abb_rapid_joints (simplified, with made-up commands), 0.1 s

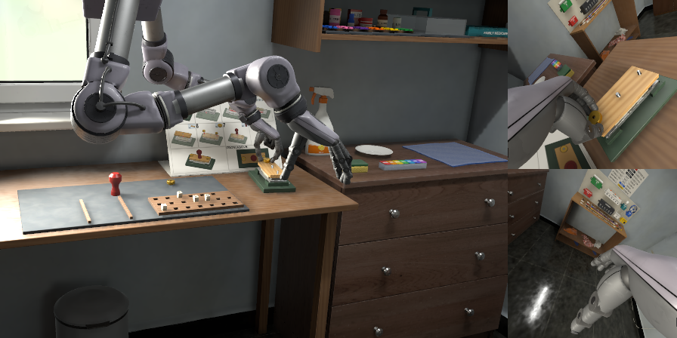R joints -19 28 129 16 -71 18, 385 -348 1072, 0 0 -100, 100 0 0, 96, tips 15 -12 123, 26 105 124, 5 106 125, -16 106 122, -40 102 103. L joints 0 28 73 44 -41 -25, 443 469 871, -2 0 -100, -99 15 2, 24, tips 16 -27 124, 22 -66 125, 5 -67 125, -12 -43 56, -28 -40 50. Torso joints 668. Base. Camera 81 -1423 1413, 16 94 -29, 99 -15 6
T_ROB_R: MoveAbsJ [-18.7,28.1,129.5,16.3,-71.3,18.4], v10, fine, tool0;
T_ROB_R: g_MoveTo 96.0;
T_ROB_R: Set_thumb [15.0,-12.1,123.1];
T_ROB_R: Set_index [25.9,105.4,124.4];
T_ROB_R: Set_middle [5.0,106.3,125.3];
T_ROB_R: Set_ring [-16.1,106.2,121.7];
T_ROB_R: Set_little [-39.7,102.0,103.2];
T_ROB_L: MoveAbsJ [0.0,28.1,73.4,44.0,-41.4,-24.7], v10, fine, tool0;
T_ROB_L: g_MoveTo 24.4;
T_ROB_L: Set_thumb [16.0,-27.2,123.9];
T_ROB_L: Set_index [22.2,-66.4,125.1];
T_ROB_L: Set_middle [5.0,-66.8,125.2];
T_ROB_L: Set_ring [-11.7,-42.6,55.9];
T_ROB_L: Set_little [-27.8,-40.5,50.4];
Set_torso [668.2];
Set_base [0.0,0.0,0.0];

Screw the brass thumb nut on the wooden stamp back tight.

T_ROB_R: MoveAbsJ [-18.7,28.1,129.4,16.3,-71.3,18.4], v10, fine, tool0;
T_ROB_R: Set_thumb [15.0,-12.0,123.1];
T_ROB_L: MoveAbsJ [-2.1,22.7,74.8,17.0,-37.7,10.8], v1500, fine, tool0;
T_ROB_L: g_MoveTo 24.0;
T_ROB_L: Set_thumb [16.2,-26.9,123.8];
T_ROB_L: Set_index [22.1,-66.1,125.0];
T_ROB_L: Set_middle [5.0,-66.2,125.1];
T_ROB_L: Set_ring [-11.6,-42.6,55.8];
T_ROB_L: Set_little [-27.5,-40.2,50.6];
